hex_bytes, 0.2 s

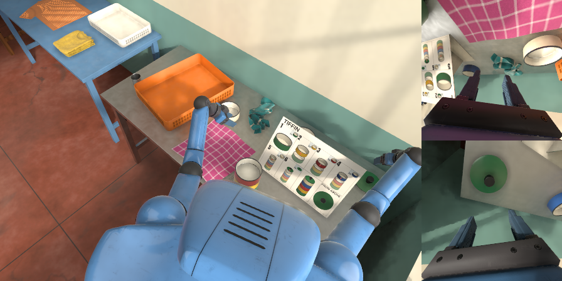R 789 1118 668, 9 90 42, -98 0 21, 70. L 97 1107 914, 63 75 20, -31 0 95, 49. Base. Camera 1298, 0 81 58, 100 1 0

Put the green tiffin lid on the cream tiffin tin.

87A7FE8EA8008008004158AF7FC8C78008008007B0800800800
